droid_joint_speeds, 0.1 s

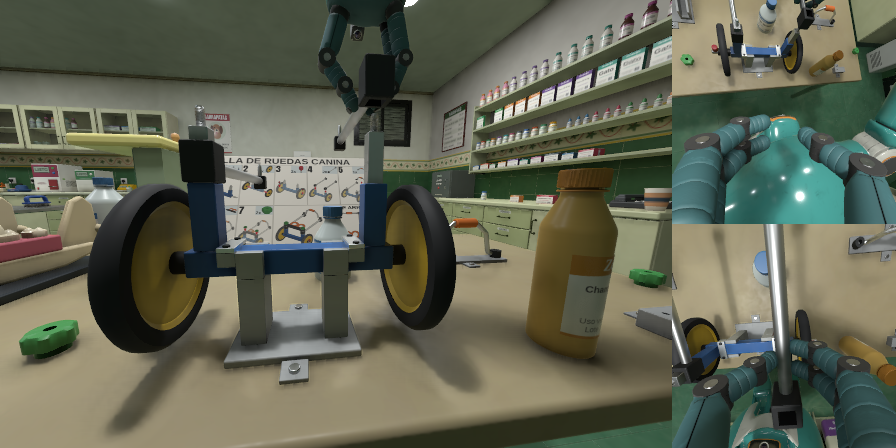R joints 125 50 -77 81 -66 102 -27, 484 -86 1183, 4 0 -100, -3 -100 0, 8, tips 0 -13 145, 12 12 146, -12 12 146. L joints 134 65 -29 121 -45 101 13, 183 81 1335, 33 -39 -86, -22 -92 33, 26, tips 0 22 145, 12 -21 146, -12 -21 146. Torso joints 466. Base. Head -8 9. Camera 199 -13 1074, 98 -14 -15, -14 -99 0

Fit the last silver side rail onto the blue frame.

[-0.03, 0.02, -0.01, 0.05, -0.02, -0.04, 0.02, 1.00, 0.000, 0.000, 0.000, 0.000, 0.000, 0.000, 0.000, 0.000, 0.000, 0.00, 0.00, 0.00, 0.00, 0.00, 0.00, 0.00, 0.79, 0.000, 0.000, 0.000, 0.000, 0.000, 0.000, 0.000, 0.000, 0.000, 0.000, 0.000, 0.000, 0.00, 0.00, 0.00]
